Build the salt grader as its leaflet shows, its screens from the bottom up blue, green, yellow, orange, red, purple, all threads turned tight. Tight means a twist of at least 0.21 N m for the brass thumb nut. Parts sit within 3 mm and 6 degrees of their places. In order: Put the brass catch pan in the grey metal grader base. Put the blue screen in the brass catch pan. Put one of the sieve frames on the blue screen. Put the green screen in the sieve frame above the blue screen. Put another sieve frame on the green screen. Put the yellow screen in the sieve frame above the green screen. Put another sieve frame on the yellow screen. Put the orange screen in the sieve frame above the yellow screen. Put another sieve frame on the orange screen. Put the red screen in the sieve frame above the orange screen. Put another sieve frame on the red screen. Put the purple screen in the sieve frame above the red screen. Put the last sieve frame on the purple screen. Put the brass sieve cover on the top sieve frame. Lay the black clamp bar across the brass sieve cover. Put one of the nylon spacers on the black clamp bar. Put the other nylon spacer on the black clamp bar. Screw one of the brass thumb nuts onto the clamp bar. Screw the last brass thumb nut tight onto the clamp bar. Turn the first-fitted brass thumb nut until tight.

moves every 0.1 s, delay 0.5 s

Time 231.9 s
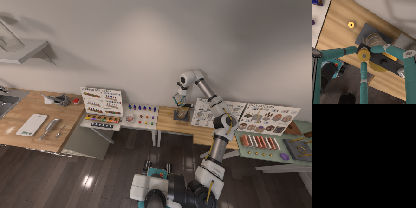C556 R556693385500600500598500519034t500476699i521512699m480511700e602639311

R499499499500429499500t500504500i496498500m505498500
R499499499500434499500t500504500i496498500m505497500
R498498499500454499500t500504500i496498500
Rt500500501i499500500
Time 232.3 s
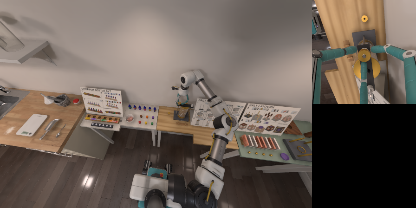C556 R556693385500600500546500589034t500476699i521512699m480511700e602640311

Rt500504499i493496498m509496497
R498499499500499500500t500511496i485491494m517492493
Rt500517493i477486490m525487489
Rt500511496i484490493m519492493
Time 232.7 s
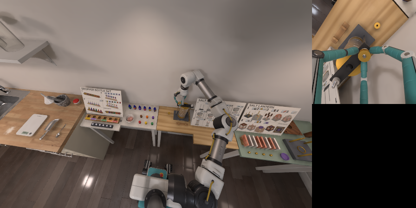C556 R556693385500600500476500597025t500482699i517510700m483508700e602640311

R498498499500504500500
R498498499500525500500
R498498499500549500500e500498499
R498498499500565500500i482490493m520491493
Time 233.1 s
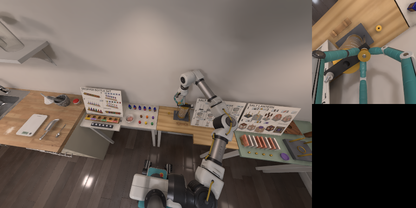C556 R556693385500600500474500597021t500484698i515509699m484506699e602640311

R498498499500569500500i483491494m518492494
R498498499501570500500t500512496i480490492m520490492
R498498499501571500500t500514495i477488491m523489491
R498498499501571500500t500516494i475487489m526487489
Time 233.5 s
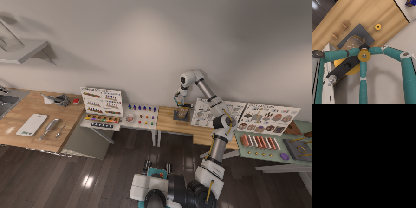C556 R556693385500600500502500600021t500484698i515509699m485507699e602640311

R499498499500571500500
R499498499500571500500m525488489
R499498499501571500500e500497500
R499498499501571500500
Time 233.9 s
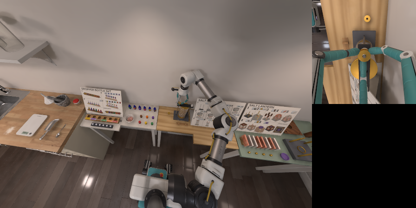C556 R556693385500600500585500553021t500484698i515509699m485507699e602639311

R499498499501571500500
R499498499500572500500
R499498499500572500500
R500498499501571500500
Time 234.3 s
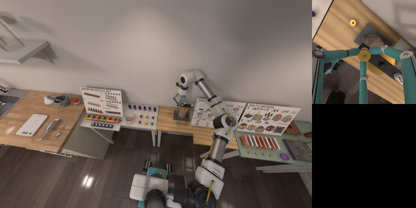C556 R556693385500600500594500467020t500484698i515509699m485507699e602639311

R500498498501571500500
R500498498501571500500
R499498498500571500500e500495498
R499498498500571500500
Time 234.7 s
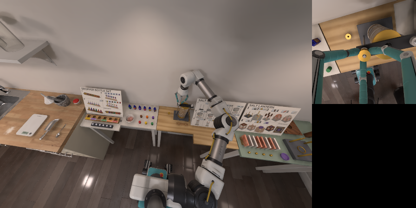C556 R556693385500600500542500409020t500484698i515509699m485506699e602638311

R499498498500571500500
R499498498500571500500
R499498498500571500500
R499498498500571500500
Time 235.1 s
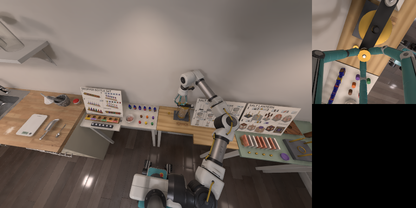C556 R556693385500600500446500416020t500484698i515509698m485506699e602637310

R498498498500571500500t500512497i481491493m520491493
R498498498501571500500t500504499i493497498m507497498
R498498498501567500500t500499500i501500500m499500500
R498498498500546500500t500499500i501501500m499501500
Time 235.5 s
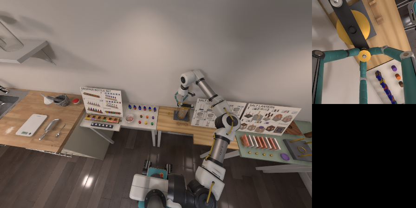C556 R556693385500600500400500490020t500484698i515509698m485506699e602635309

Rt500499500i501501500m499501500
R498499499500506500500t500498500i501501500m499501500
Rm499500500
Rt500499499
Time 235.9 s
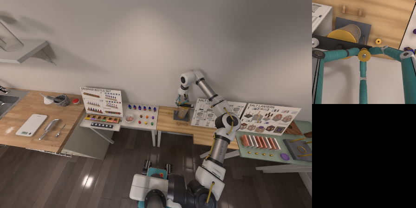C556 R556693385500600500428500569024t500482698i517509699m483507699e602635309

R499497499t500499500i501501500m499500500
R498486499500499500500t500496501i504502500m495504500
R496474498500495500500t500496501i504502500
R490472498500483500500t500496501i503502500m497504500
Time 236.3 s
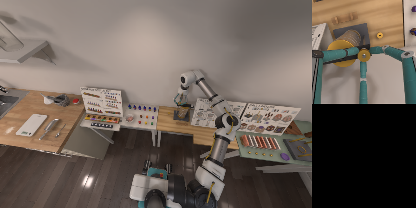C556 R556693385500600500436500577027t500480698i518510699m482508699e602634309

R484479498500470500500
R479489499500458500500i501501500
R476496500500450499500
R475502499500447499500
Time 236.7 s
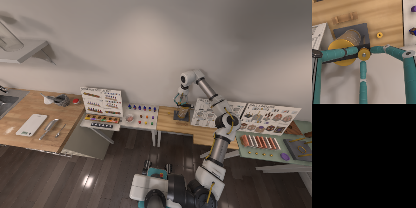C556 R555687385500600500432500574037t500476699i521512699m478512699e601633309

R476506499500446499500
R477510499500446500500t500499500
R478513499500445500500
R480516498500445500500
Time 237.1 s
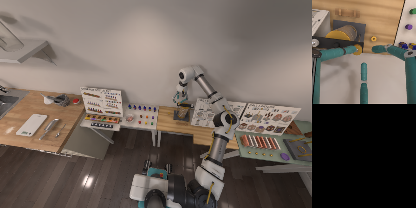C556 R548684385500600500404500529039t500474699i523513699m477513699e597631311

R481518498500446500500
R482519499500446500500
R483520499500446500500
R484522499500445500500
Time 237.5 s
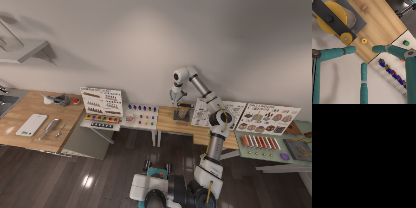C556 R541687385500600500405500469040t500474699i523513699m477513699e593633314

R486523499500446500500
R488524499500446500500
R490525499500446500500
R492526499501445500500
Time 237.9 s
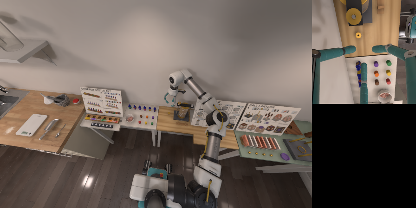C556 R534695384500600500454500411040t500473699i523513699m477513699e590637316

R495528500501445500500
R500530500500446500500
R503532501500446500500
R508534503500446500500
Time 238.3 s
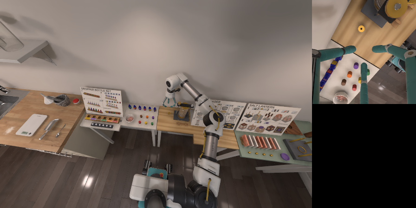C556 R531704384500600499512499401040t500473699i523513699m477513699e589642318

R512537506500446500500
R516542510500448500500
R518545514501452500500
R515542512501466500500
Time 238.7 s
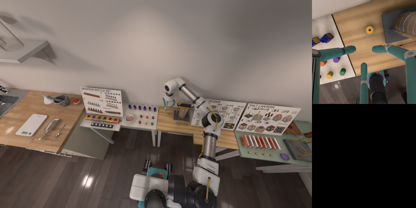C556 R531717385500600500579500438040t500473699i523513699m477513699e590649318

R508534507501481500500
R503520503
R500508500500497499500
hold
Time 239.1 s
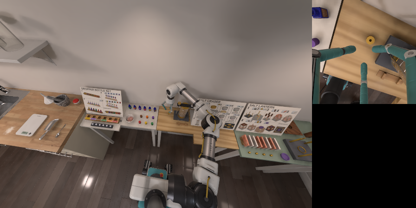C556 R537732389500600500600500497040t500473699i523513699m477513699e591656318

R498498499500500500500
hold
R499500499
R499507499
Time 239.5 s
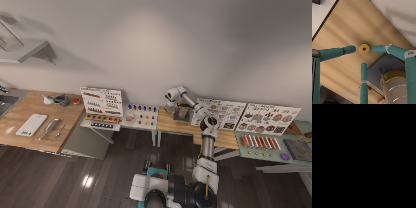C556 R538740391500600500600500508040t500473699i523513699m477513699e590661318

R499514499
R499518499
R499519499t500502500i499499500m502499500
R499516499t500508500i494496500m504497500
R499512499t500510500i491495500
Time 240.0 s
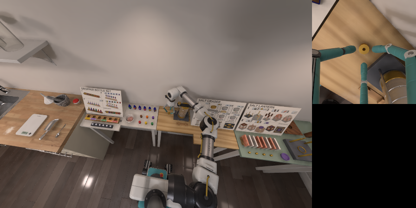C556 R538740391500600500600500508040t500473699i523513699m477513699e590661318

R499507499t500505500i497498500m504498500
Rt500503500i497498500m504498500
Rt500501500i500499500m501500500
Rt500508498i490494497m509495497
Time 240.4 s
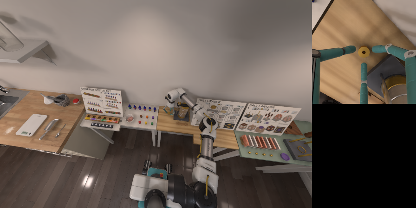C556 R538747391500600500600500508034t500477699i521512699m479512699e590665318

Rt500516494i481489492m519489492
R499496498t500521492i474485489m525486489
R497483496500498500500t500519493
R495469492500494500500i475484489
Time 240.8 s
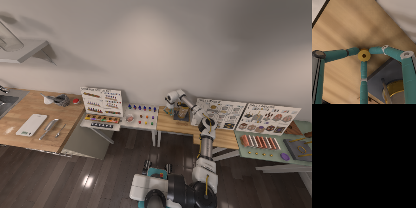C556 R538749391500600500600500508025t500482700i516510699m483510700e590666318

R493459486500488500500e509477497
R494456480500483500500
R498457479500479500500
R503461480500478500500
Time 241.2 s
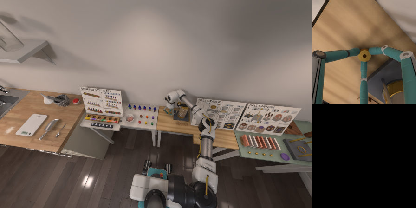C556 R538748390500600500600500508021t500485698i515510699m485509698e590665318

R507463482500478500500
R509465483499478500500
R511465483499478499500
R512467483499478499500
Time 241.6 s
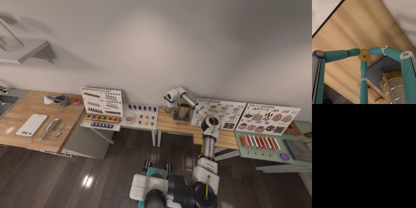C556 R537735386500600500597500524021t500485698i515509699m485509698e595657316

R512467484499478500500
R513467484499478500500
R514467485500478500500
R515468486500478500500i475484488m524488490
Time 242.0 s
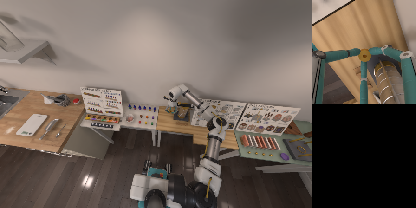C556 R540721379500600501585500553021t500485698i515509699m485509698e601651313

R518468488500478500500
R521468490499478499500
R525469494499478499500
R528469497500478499500
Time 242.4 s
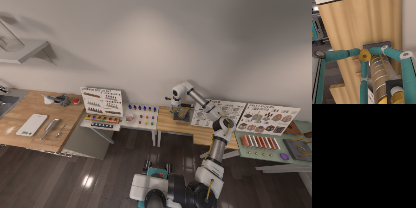C556 R545710374500600500569500572021t500485698i515509699m485509698e607646309

R533471502500478500500
R538471507500478500500
R544474513499478499500
R547477518500478499500
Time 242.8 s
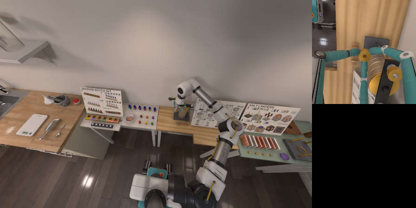C556 R552699370500600500546500589021t500485698i515509699m485509698e612641305

R546483520500480499500
R541491519500483500500
R528502513500489499500
R515510508501494499500
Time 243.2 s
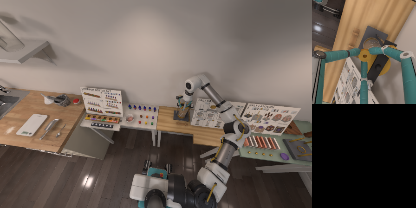C556 R565689372499600500519500598021t500485698i515509699m485509698e615638301

R505510502501497499500
hold
R499500499
hold
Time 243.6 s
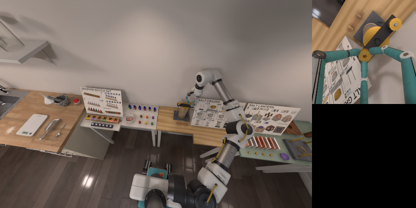C556 R581684379499600500495500600021t500485698i515509699m485509698e615637300

hold
hold
R499500498
R499502497t500517494i473484488m524488491
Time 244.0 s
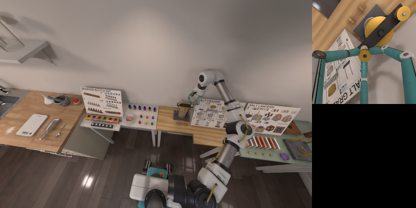C556 R584687381500600500491500600021t500485698i515509699m485509698e616638300

R499504498
R499505498
R498505499
R498504499
R498504499
R499504499
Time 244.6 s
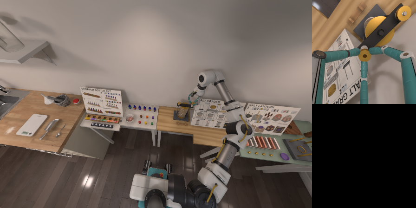C556 R584688380500600500491500600021t500485698i515509699m485509699e616638300

R499504499
R498504499
R498502498
hold
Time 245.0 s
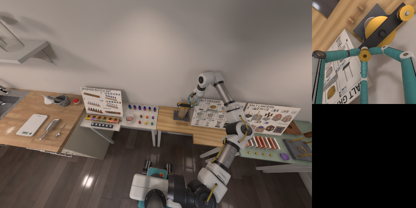C556 R584690380500600500492500600021t500485698i515509699m485509699e617639300

hold
R498500499500504500500
R498500499500525500500
R498500499500549500500
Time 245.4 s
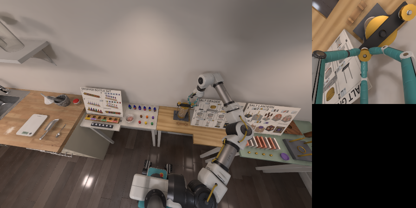C556 R584692380500600500492500600021t500485698i515509699m485509699e617640300

R498500499500565500500e499498501
R498500499500570500500
R499500499500571500500
R499500499500571500500t501516495i472486488m522487491
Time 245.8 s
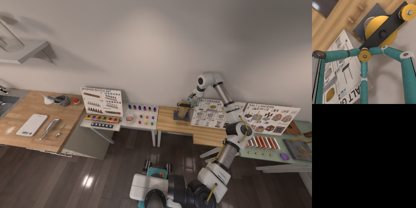C556 R584692380500600501495499600021t500485698i515509699m485510699e617640300

R499500499500572500500
R499500499500572500500
R499500498500572500500t501517494i471487487m521487491
R500500498500572500500
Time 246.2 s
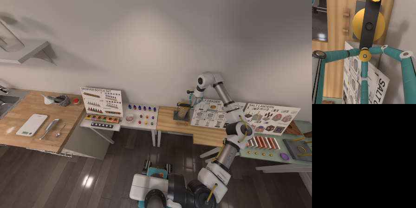C556 R584692380500600500575500566021t500485698i516508699m486510699e617639300

R500500498500572500500e501500499
R500500498500572500500
R500500498500572500500
R500500497500572500500
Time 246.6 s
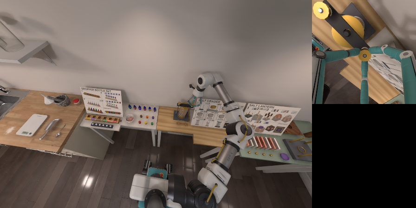C556 R584692380500600500600500494021t500485699i516508699m486509698e617639300

R499500497500572500500t501518494i471489488m521488491
R499500497500572500500e500498500
R499500497500572500500
R499500497500571500500
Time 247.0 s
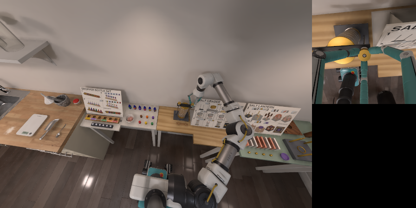C556 R584692381500600500557500418021t500484699i516508698m486508698e617639300

R499500497500571500500t501519494i473487488m523490491
R499500497500572500500
R498500497499572500500
R498500497499572501500t501519494i475486489m525491491
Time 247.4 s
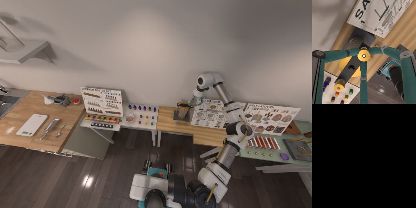C556 R584692380500600501460500408021t500483699i514508698m485507698e617638299

R498500498500572501500e500499500
R498500498500572500500t501514495i481489492m519493493
R498500498500571500500t500504499i493496498m506497498
R498500498500567500500t500499500i499500500m499499500
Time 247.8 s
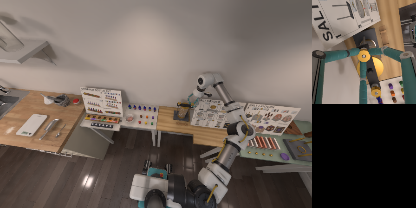C556 R584692380500600501407501463021t500484699i513509698m484507699e617638299

R498500498500547500500t500498500i501500500m499499500
Rt500498500i501501500m499500500
Rt500497500i501501500m499500500
Rt500497500i502501500m498501500
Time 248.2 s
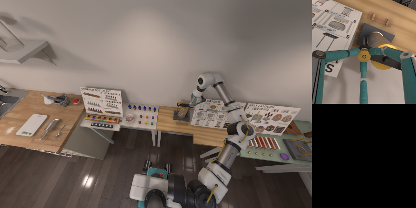C556 R584692380500600500419500559022t500484698i514510698m483508699e617637299

hold
R499498499500496500500t500498500m499501500
R499498500500475500500i502501500m500501500
R499498500500452500500t500498501i502501501m500502500
